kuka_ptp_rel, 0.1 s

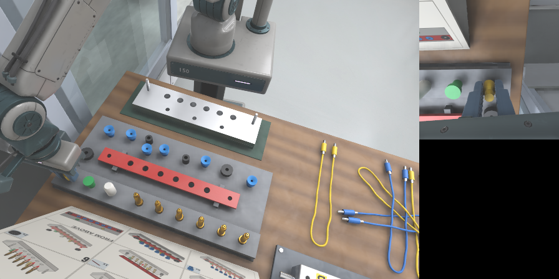R joints 19 44 -3 77 2 59 -18, 630 -217 37, 0 0 -100, -7 -100 0, 17. Torso joints 474. Camera 812 80 588, -53 -2 -85, -18 98 9

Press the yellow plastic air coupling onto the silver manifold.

PTP_REL {A1 -0.93, A2 -2.33, A3 -0.13, A4 2.77, A5 0.00, A6 -0.41, A7 1.24}
GRIP(6.4)
